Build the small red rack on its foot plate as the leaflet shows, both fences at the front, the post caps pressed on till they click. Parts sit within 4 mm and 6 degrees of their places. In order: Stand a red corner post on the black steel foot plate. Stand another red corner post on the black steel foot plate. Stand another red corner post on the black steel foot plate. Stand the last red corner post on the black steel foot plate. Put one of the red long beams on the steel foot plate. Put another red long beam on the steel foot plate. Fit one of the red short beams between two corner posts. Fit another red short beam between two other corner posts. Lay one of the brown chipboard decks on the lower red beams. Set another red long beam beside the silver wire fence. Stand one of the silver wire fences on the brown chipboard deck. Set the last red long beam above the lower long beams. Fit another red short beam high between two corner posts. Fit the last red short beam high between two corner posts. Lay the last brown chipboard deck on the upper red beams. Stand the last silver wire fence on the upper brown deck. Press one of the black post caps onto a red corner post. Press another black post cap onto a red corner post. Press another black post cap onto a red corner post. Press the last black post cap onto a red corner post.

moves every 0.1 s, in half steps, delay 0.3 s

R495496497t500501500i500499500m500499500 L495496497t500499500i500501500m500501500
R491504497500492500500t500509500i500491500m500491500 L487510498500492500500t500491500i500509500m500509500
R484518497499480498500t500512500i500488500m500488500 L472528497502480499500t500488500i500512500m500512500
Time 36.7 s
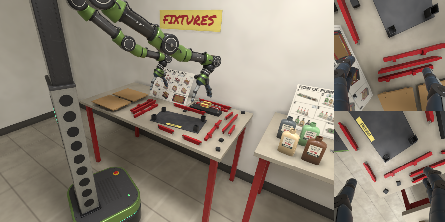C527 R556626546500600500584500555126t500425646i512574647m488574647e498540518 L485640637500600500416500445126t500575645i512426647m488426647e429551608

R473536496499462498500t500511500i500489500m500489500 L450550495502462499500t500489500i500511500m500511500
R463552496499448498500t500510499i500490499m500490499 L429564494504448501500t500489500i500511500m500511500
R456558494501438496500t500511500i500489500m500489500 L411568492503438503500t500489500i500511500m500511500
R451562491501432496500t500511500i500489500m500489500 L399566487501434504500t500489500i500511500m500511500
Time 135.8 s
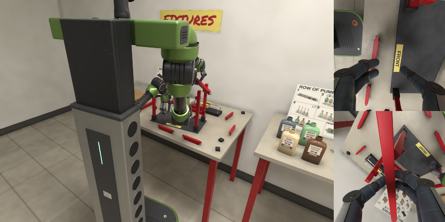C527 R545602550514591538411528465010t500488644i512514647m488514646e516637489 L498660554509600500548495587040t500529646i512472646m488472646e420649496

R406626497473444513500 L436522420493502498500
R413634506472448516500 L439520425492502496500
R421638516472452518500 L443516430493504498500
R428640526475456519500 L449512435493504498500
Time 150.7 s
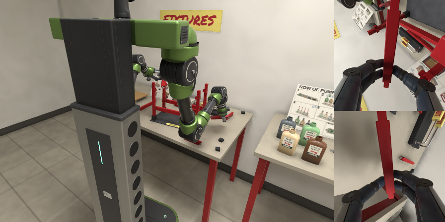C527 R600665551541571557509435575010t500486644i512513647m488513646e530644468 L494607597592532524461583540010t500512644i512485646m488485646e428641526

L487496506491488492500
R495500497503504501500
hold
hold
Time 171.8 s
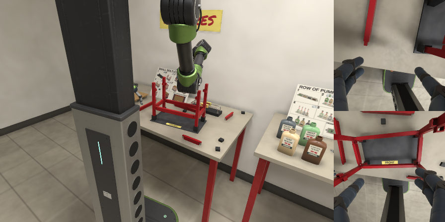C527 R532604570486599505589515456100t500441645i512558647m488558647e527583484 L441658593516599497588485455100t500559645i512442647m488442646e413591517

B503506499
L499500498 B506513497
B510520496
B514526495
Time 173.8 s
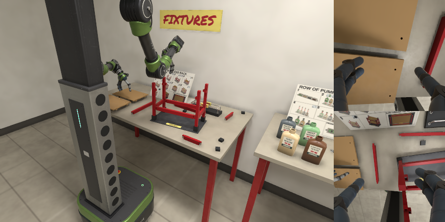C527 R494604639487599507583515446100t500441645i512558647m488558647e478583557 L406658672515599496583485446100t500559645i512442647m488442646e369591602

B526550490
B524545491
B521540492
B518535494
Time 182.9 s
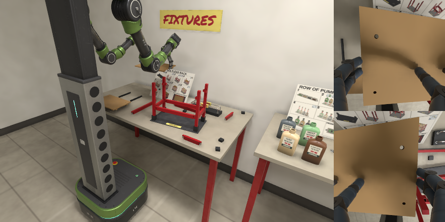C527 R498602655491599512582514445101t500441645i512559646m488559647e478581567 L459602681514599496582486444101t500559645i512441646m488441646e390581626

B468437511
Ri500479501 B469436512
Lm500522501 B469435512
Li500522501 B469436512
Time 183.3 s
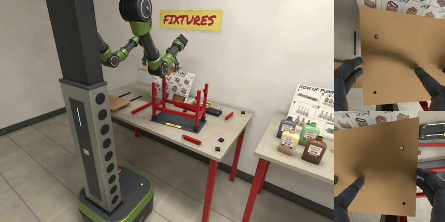C527 R509602633491599511584514448100t500441645i512559646m488559647e492581544 L469602658514599497584486447101t500559645i512441646m488441646e402581600

Ri500478501 L510496492 B469438511
B471440511
Rm500478500 B472442510
Lm500523501 B474446510
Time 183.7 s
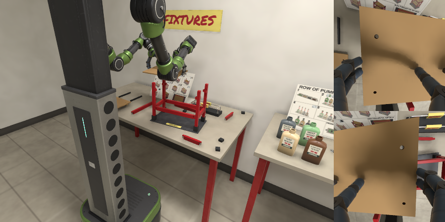C527 R522602610490599511586514451100t500441645i512559646m488559647e507581521 L481602634514599497586486450101t500559645i512441646m488441646e415581573

Rm500478500 B476451509
R485496505 B478455508
B480460507
Ri500478502 B483466506
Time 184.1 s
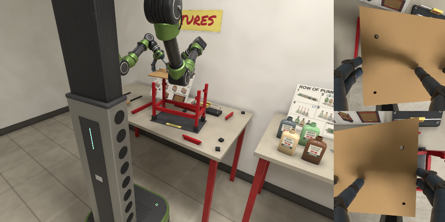C527 R534601590490599511587514453100t500441645i512558646m488558646e521581502 L492601612514599498587486453101t500559645i512441646m488441646e428581551

Rm500478501 B486472505
B489478504
Li500523501 B492484503
B496491502
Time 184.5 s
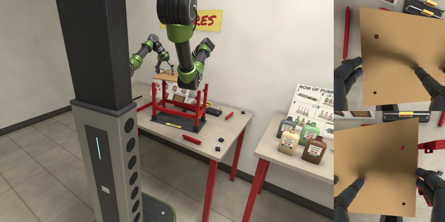C527 R542601577489599511588514455100t500441645i512558647m488558646e530581489 L500601598514599498588487454101t500559645i512441646m488441646e436581537

Ri500479501
hold
hold
Lm500524501
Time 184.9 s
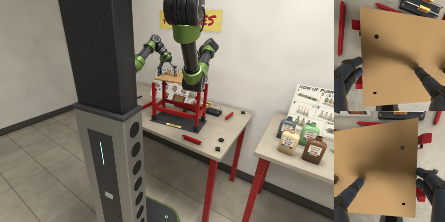C527 R545601572489599511589514456100t500441645i512558647m488558646e533581486 L503601593514599498588487455101t500559645i512442647m488441646e439581533

Ri500479500
hold
hold
hold
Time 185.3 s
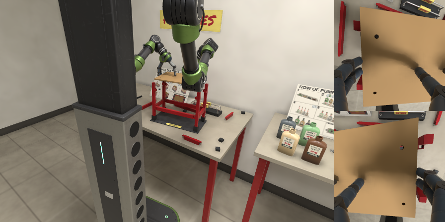C527 R544602573490599510589514456100t500441645i512558647m488558646e533581486 L502602594515599498588486455101t500559645i512442647m488442647e439581533

hold
R489500499497502497500 L514510491496504493500i500523500
R494506494493504492500 L520528489491504486500
R494524494489502485500 L521558487487504481500
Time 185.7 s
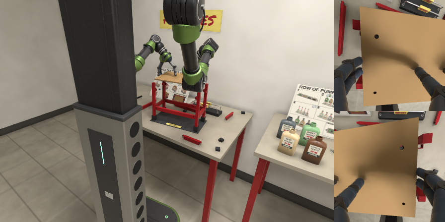C527 R545602573490599510589514456100t500441645i512558647m488558646e533581486 L502602594514599498588486455100t500559645i512442647m488442647e439581533

R492546496490500482500m500478502 L519582487486504477500
R487570500493500485500 L515596489489502480500
R488584502 L511598490
R486580503m500478501 L511584490i500522501m500523500
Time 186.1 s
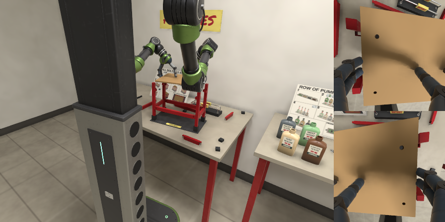C527 R546604572496600506588507454100t500441645i512558646m488558646e532581486 L504608594520598494587479455100t500559645i512442646m488442647e437582532

R486566503500498500500 L510566491
R478544505 L503540495
R472530509501498504500 L496522499
R473536509506498511500i500479501 L496518499504502505500
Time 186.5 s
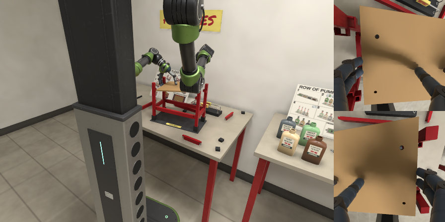C527 R546616572501600503588500453100t500441645i512558646m488559647e530583483 L504623593526596490585473455100t500559645i512442646m488442647e435584530

R481556506510500518500 L503524495508502512500
R491580499513500521500 L511542490510502518500m500522500
R497596497513500521500m500477500 L519558487510500518500
R497606497509500516500 L521578487
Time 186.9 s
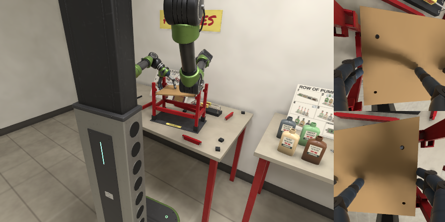C527 R544623573499600504589502454100t500441645i512558646m488558647e530583482 L502629594524597491586475455100t500559645i512443646m488443647e435584530

R495608497 L519592487i500521501
R490592501 L513586489m500522501
R488572502503498503500 L511570490
R486542503 L510542491
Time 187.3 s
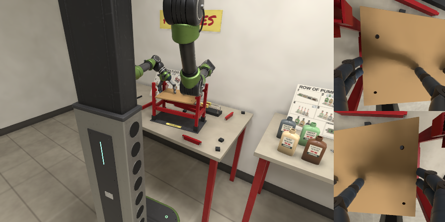C527 R545639572490599509588513454100t500441645i512558646m488558647e531584480 L503639594514599496588486454100t500559645i512442646m488442646e437584529

R488520502 L511520490i500521502m500522501
Ri500478501
L511498490
L510496491499502498500
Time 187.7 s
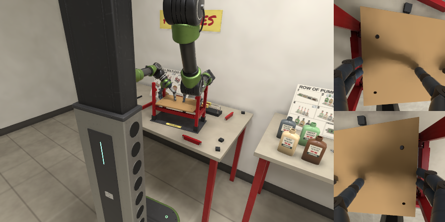C527 R545650572489599509588514454100t500441645i512558646m488558647e531584480 L503650594514599496588486454100t500559645i512442646m488442646e437583529

hold
R486496503 L510496492
Li500521501m500522501
Ri500479501
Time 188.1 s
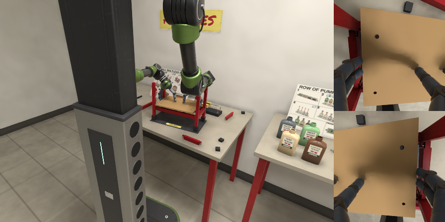C527 R545651572489599509588514454100t500441645i512558647m488558646e531584480 L503651594514599497588486454100t500559645i512442647m488442646e437583529

hold
R487498500 L513496489
R489500499503500503500 L513498489
R490504501 L513504489
R488508502 L511506490i500521500
R486510503 L510510491
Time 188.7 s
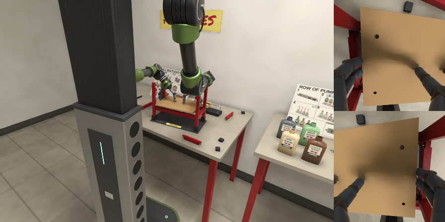C527 R545651571489599510588514454100t500441645i512558647m488558646e531584480 L503651594514599497588486454100t500559645i512442647m488442646e437583530

R486510503 L510510491501500497500
R487510504 L510510491
R487510504m500478501 L510510491
R486508503 L510508492
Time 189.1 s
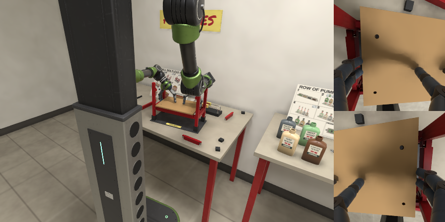C527 R545653571489599510588515454100t500441645i512558647m488558646e531584480 L503653594514599497588487454100t500559645i512442646m488442646e437583530

R486504503
hold
hold
Li500521501
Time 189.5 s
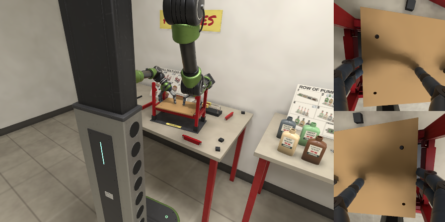C527 R545655571489599510588514454100t500441645i512558647m488558646e532584481 L503655594513599498588487454100t500559645i512442646m488442646e438583530

hold
R488498502m500479501
R492498501 L506496494
R496496499 L503496495
R499496496i500480501 L499494498
R501496496i500481501 L497494499
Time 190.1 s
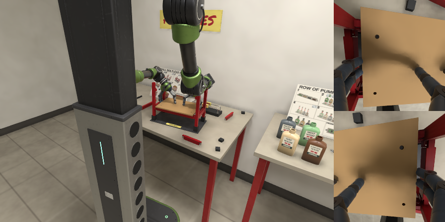C527 R546655571489599510588514454100t500441645i512558647m488558647e532584481 L503655594513599498588487454100t500559645i512442646m488442647e438583530

R501494496i500483501 L497492499i500518501m500519501
R499494496i500485501m500484501 L499492498i500515501m500516501
R497492497i500487501m500486501 L499492498i500513500
R497492497i500489500m500488500 L501492497i500511500m500512500
